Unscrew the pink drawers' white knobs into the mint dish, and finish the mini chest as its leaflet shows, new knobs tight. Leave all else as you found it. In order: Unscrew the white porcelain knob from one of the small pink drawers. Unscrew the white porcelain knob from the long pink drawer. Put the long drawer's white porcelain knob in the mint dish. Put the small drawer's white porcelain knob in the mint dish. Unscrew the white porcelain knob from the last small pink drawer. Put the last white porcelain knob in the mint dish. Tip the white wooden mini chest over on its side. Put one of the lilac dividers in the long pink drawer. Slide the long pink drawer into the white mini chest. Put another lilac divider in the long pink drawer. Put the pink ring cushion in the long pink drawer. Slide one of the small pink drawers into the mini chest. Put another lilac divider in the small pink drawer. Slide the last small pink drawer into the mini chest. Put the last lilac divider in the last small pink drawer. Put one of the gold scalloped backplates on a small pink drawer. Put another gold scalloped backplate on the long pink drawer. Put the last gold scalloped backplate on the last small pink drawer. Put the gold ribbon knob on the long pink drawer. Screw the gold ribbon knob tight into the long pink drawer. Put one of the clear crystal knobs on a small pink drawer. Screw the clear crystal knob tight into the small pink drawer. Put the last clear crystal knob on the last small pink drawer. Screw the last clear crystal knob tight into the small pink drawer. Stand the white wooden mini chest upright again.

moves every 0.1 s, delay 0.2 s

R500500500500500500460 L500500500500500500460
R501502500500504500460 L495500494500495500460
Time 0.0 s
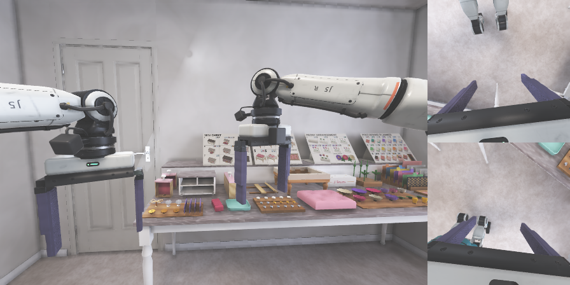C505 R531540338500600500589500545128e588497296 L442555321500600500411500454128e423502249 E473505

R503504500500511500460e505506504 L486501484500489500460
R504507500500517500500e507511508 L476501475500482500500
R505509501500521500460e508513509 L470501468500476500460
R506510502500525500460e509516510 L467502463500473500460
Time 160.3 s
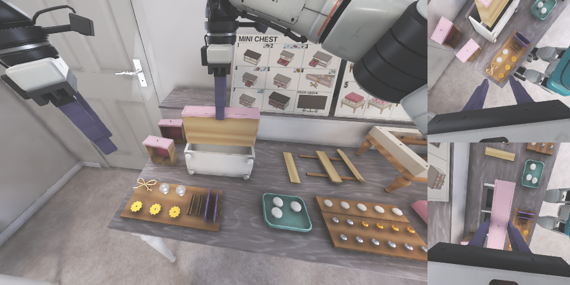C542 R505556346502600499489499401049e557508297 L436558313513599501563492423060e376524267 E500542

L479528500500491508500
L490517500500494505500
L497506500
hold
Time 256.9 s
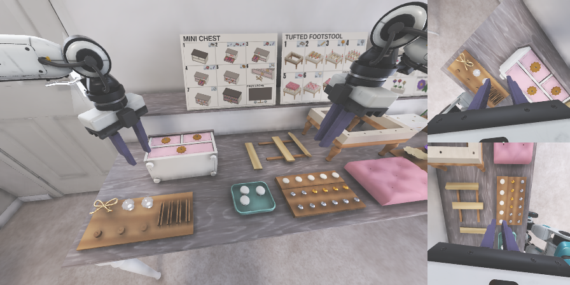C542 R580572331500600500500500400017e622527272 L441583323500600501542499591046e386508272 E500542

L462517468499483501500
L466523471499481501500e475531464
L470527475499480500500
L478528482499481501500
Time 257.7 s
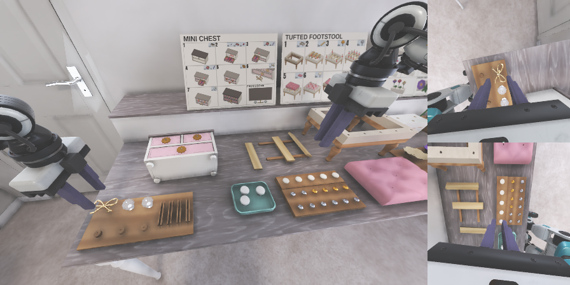C542 R580572331500600500500500400017e622527272 L414600300500600500489500599046e365528244 E500542

hold
hold
hold
hold
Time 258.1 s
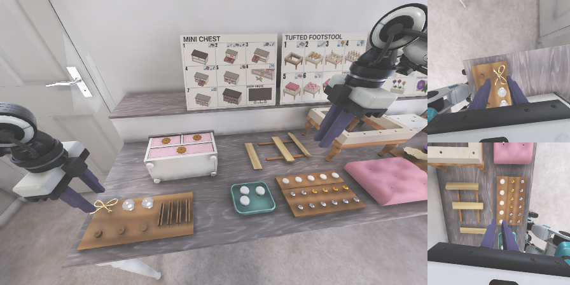C542 R580573331500600500500500400017e622527272 L414602300499600500487500599046e365530243 E500542

L500510502500500499500
L499520503
L499523502
L500521501500500500500
L500518501
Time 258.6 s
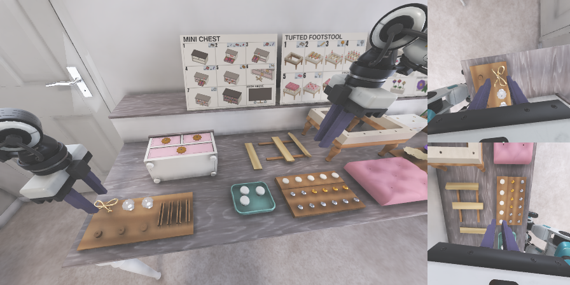C542 R580573331500600500500500400017e622527272 L414606301500600500487500599046e365531244 E500542

L500515501
L500509500
hold
hold
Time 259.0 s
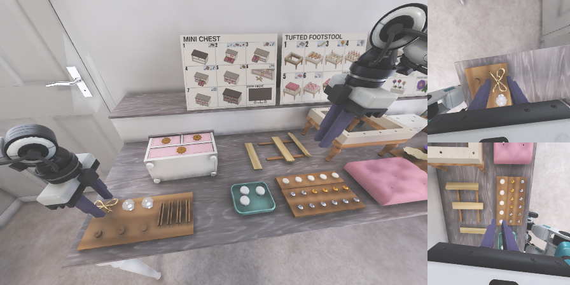C542 R580572331500600500500500400017e622527272 L414615301500600500487500599046e365532245 E500542

hold
L500500500500500500460
L500500500500500500460
L500500500500500500460
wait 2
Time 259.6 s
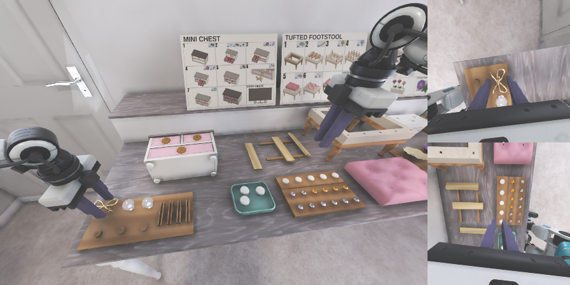C542 R580572331500600500500500400017e622527272 L414615301500600500487500599046e365532245 E500542

L500500500500500500475
hold
hold
L500485500
L500469501
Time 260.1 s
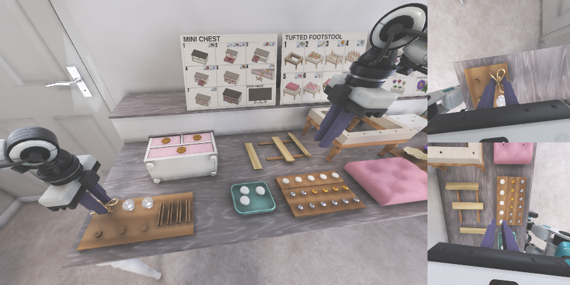C542 R580572331500600500500500400017e622527272 L414615301500600500487500599021e365532245 E500542

L503458502
L507453505499500500500
L513452510
L520454515
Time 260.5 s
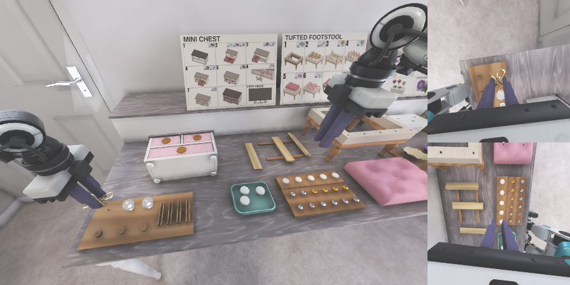C542 R580572331500600500500500400017e622527272 L414603302500600501487499599021e365531244 E500542

L528460520
L533467524500499500500
L537473527
L540478529
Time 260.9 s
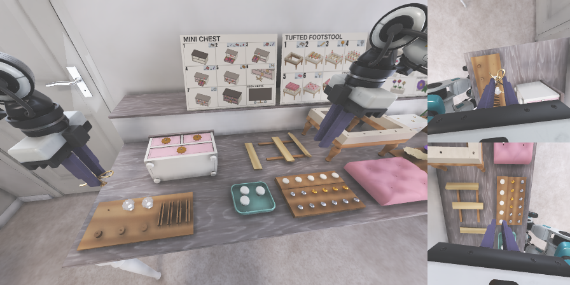C542 R580572331500600500500500400017e622527272 L423583308500600499487501599021e370521255 E500542

L542484530e534480535
L543488531e537482532
L543492531501499499500e539487531
L543496531
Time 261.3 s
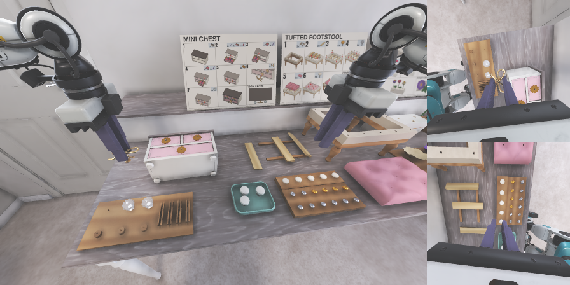C542 R580572331500600500500500400017e622527272 L440573321500600499486501599021e384511272 E500542

L543501531
L540506530
L532512524501499500500
L522515517
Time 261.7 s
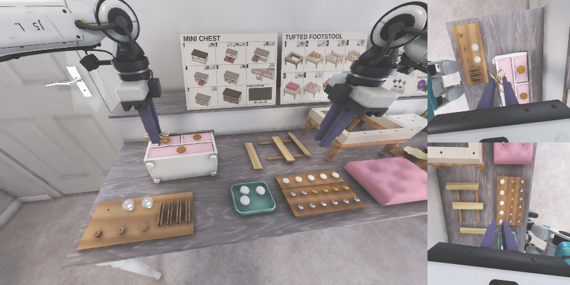C542 R580572331500600500500500400017e622527272 L460570334500600499485501599021e403506286 E500542

L511511509
L503504503
hold
hold
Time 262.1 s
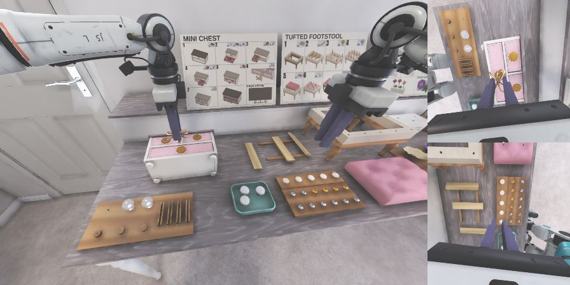C542 R580572331500600500500500400017e622527272 L470576342500600499484501599021e414509292 E500542

hold
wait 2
L501504500500499500500
L502509500
L501511500
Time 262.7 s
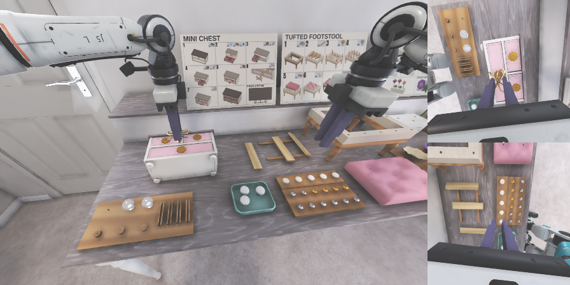C542 R580572331500600500500500400017e622527272 L470576342500600500484500599021e414509292 E500542

L500512500
L500511500
L500508500501500500500
L500506500
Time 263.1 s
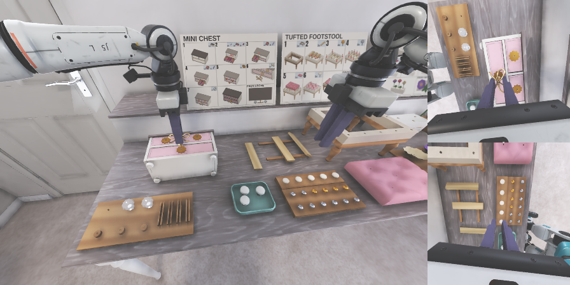C542 R580572331500600500500500400017e622527272 L471580342500600499483501599021e414511293 E500542

L500505500
L500504500
L500504500
L500504500
